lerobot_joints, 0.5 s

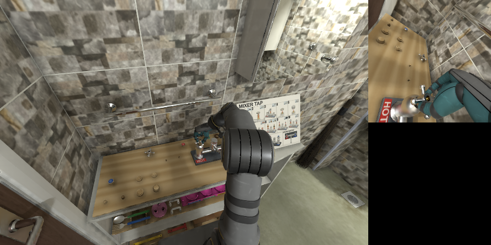R joints 12 19 -15 97 46 66 -101, 484 -76 148, 0 0 -100, 58 82 0, 7, tips 13 26 104, 13 55 105, 5 37 53. Torso joints 424. Camera 22 135 668, 75 -21 -63, -27 -96 0
{"j1.pos": 12.2, "j2.pos": 19.4, "j3.pos": -14.6, "j4.pos": 97.2, "j5.pos": 46.4, "j6.pos": 65.7, "j7.pos": -101.0, "grip.pos": 9, "thumb_x.pos": 13.1, "thumb_y.pos": 26.4, "thumb_z.pos": 104.0, "index_x.pos": 13.1, "index_y.pos": 54.5, "index_z.pos": 105.1, "middle_x.pos": 5.4, "middle_y.pos": 37.5, "middle_z.pos": 52.8, "t1.pos": 424.0}

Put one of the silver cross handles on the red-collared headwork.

{"j1.pos": 12.3, "j2.pos": 19.8, "j3.pos": -14.4, "j4.pos": 98.0, "j5.pos": 46.8, "j6.pos": 64.7, "j7.pos": -101.9, "grip.pos": 0, "thumb_x.pos": 14.1, "thumb_y.pos": 36.5, "thumb_z.pos": 101.0, "index_x.pos": 14.4, "index_y.pos": 44.2, "index_z.pos": 102.1, "middle_x.pos": 5.4, "middle_y.pos": 37.6, "middle_z.pos": 53.0, "t1.pos": 424.0}
